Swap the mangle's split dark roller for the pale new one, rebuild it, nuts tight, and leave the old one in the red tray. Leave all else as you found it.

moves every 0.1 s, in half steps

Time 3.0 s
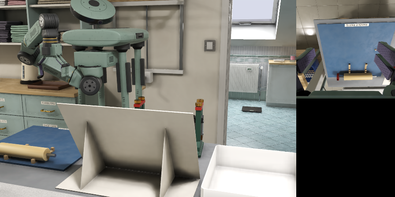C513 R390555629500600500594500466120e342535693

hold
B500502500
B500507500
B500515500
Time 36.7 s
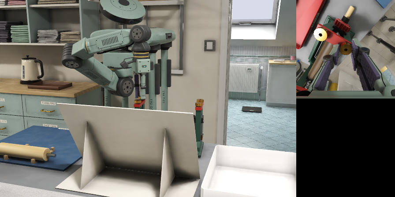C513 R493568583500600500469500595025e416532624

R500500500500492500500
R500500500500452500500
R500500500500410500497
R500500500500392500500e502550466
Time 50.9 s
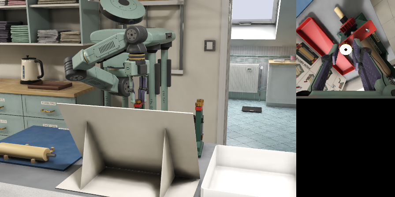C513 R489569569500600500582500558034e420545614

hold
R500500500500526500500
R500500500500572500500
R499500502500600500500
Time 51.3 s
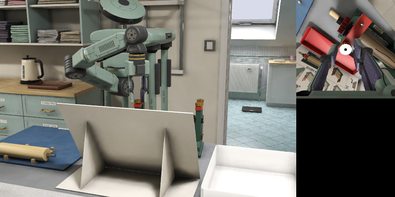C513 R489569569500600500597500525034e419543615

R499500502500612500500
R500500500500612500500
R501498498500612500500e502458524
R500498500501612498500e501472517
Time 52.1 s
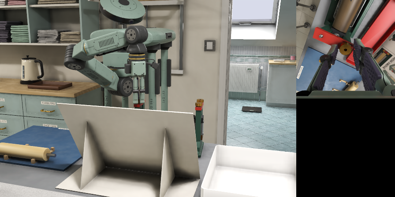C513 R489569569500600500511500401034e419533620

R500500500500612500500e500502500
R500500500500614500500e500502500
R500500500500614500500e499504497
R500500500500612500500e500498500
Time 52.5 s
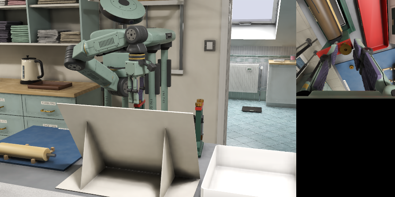C513 R489568569500600500439500421034e419534620

R500500500500612500500e499502497
R500500500500614500500e500500500
R500500500500614500500e500502500
R500500500500614500500e501504498
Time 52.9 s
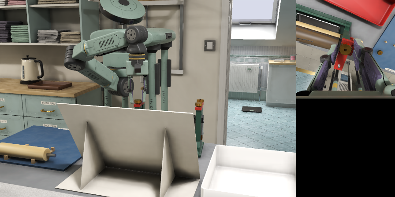C513 R489569569500600500400500494034e419534620

R500500500500612500500e500500500
R500500500500612500500e499496502
R500500500500612500500e501494503
R500500500500612500500e500502500
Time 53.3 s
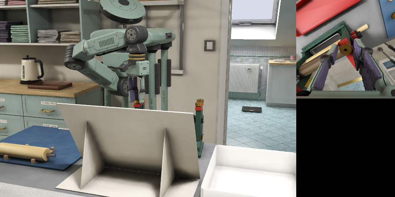C513 R489569569500600500439500579034e419533620

R500500500500614500500e501496503
R500500500500588500488
R500500500500542500500
R500500500
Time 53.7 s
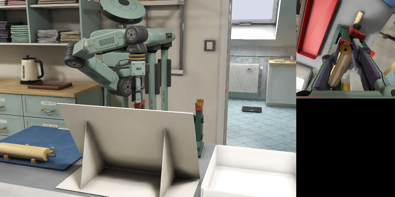C513 R489569569500600500486500599026e419531622

hold
hold
hold
R500500500500474500497
R499500502500428500500
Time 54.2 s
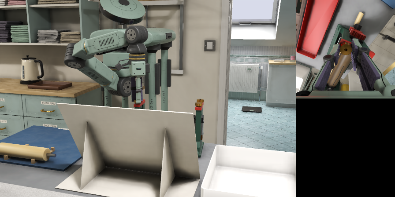C513 R489569569500600500478500597025e419532621

R499500502500396500500
R499500502500388500500
R500500500500386500500e501540475
R500500500500388500500
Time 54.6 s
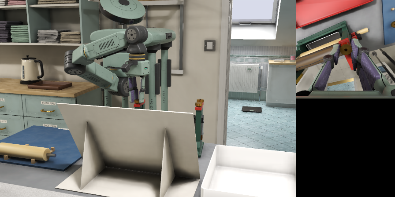C513 R489569569500600500419500559025e419540616

R500500500500388500500e500516493
R498500499500388500500
R498500499500386500500e499498502
R498500499500388500500
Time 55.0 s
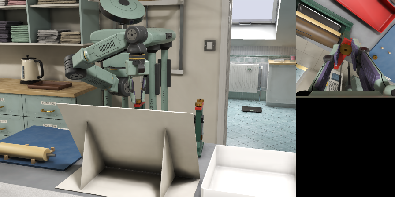C513 R489568569500600500406500467025e419542615

R498498499500386500500e500494504
R498498499500386500500
R498498499498390499500e498494503
R498498499498386499500
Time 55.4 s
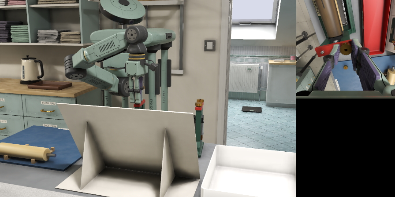C513 R489568569500600500464501407025e419542615

R498498499499386502500e501494503
R499500497499388502500e504494500
R501500498500388500500e500492504
R501498498500390500500
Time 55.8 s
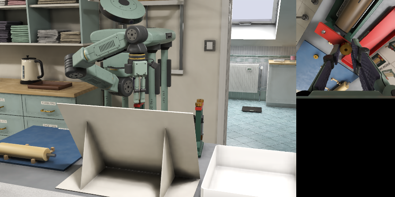C513 R489568569500600500548500412025e420542615

R501498498498388499500e499498502
R501498498500386500500e499498502
R501498498500388500500e500500500
R501498498500386500500e500500500
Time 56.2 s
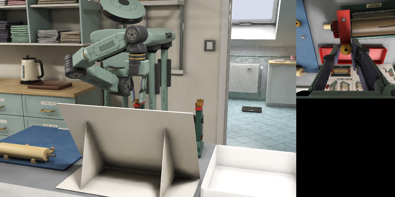C513 R489568569500600500595500468025e420542615

R500498500498386499500e499498502
R500498500498388499500e499500502
R500498500500412500500
R502500501500458500500
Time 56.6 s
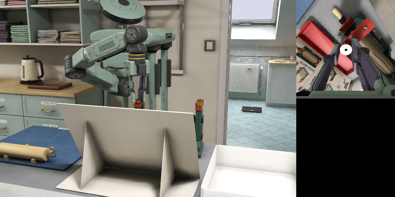C513 R489568569500600500587500550025e420543615

hold
hold
R500500500500500500509
hold
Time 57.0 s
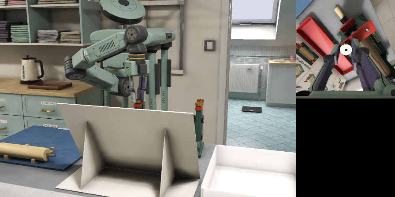C513 R489568569500600500581500558025e420543614

hold
hold
R500500500500508500500
R500500500500548500500
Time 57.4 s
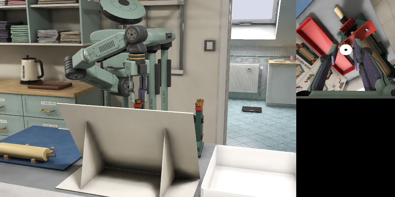C513 R489568569500600500582500557034e420543614

R500500500500590500500
R500498500500610500500e498462522
R500498500500612500500
R500500500501614498500
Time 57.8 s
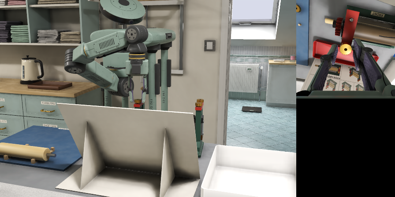C513 R489568569499600500599500484034e419536619

R500500500501614498500e498484511
R500500500500614500500e499490506
R500500500500612500500e500500500
R500500500500610500500e498504499
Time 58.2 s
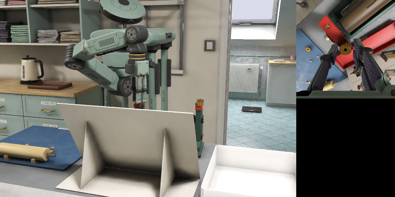C513 R489568569500600500552500414034e419533620

R500500500500614500500e500500500
R500500500500614500500e498502499
R500500500500612500500e499500502
R500500500500614500500e497504501
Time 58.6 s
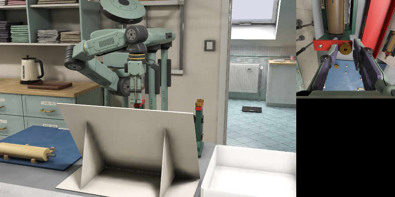C513 R489568569500600500467500405034e419533620

R500498500500612500500e500494504
R500500500500610500500e499498502
R500500500500610500500e500500500
R500502500500610500500e500502500
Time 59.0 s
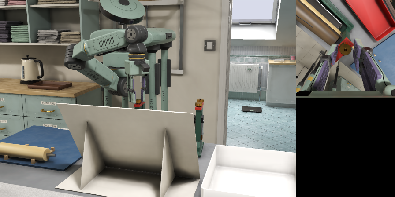C513 R489568569500600500407500462034e419533620

R500500500500614500500e501502498
R500500500500612500500e500498500
R500500500500612500500e499502497
R500500500500614500500e500500500
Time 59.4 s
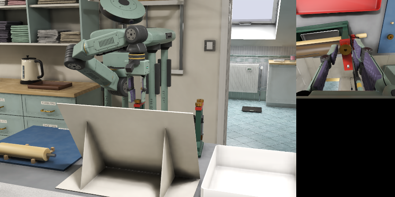C513 R489568569500600500411500546034e419533620

R500500500500612500500e501502498
R500498500500612500500e501502498
R500500500500604500489e501502498
R500500500500564500500
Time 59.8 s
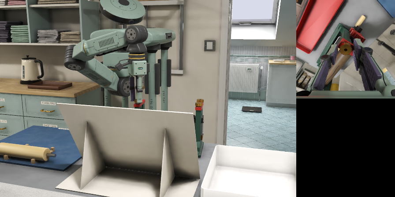C513 R489568569500600500475500597034e419534620

R500500500500522500500
hold
R500500500500492500500
R500500500500452500500
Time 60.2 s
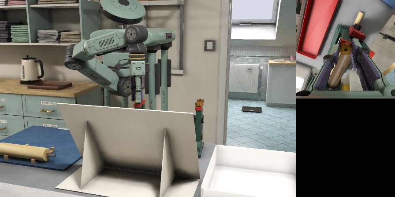C513 R489568569500600500483500599025e419533620

R500500500500408500496
R500500500500390500500
R500500500500388500500e503540476
R500500500500386500500e503528483
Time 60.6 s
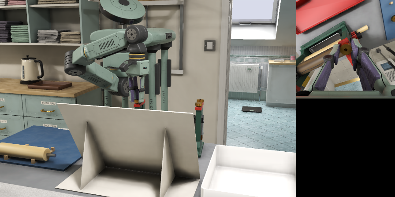C513 R489568569500600500420500560025e419540616

R500500500500386500500e501510494
R500500500500388500500e500500500
R500500500500388500500e500498500
R500500500500388500500
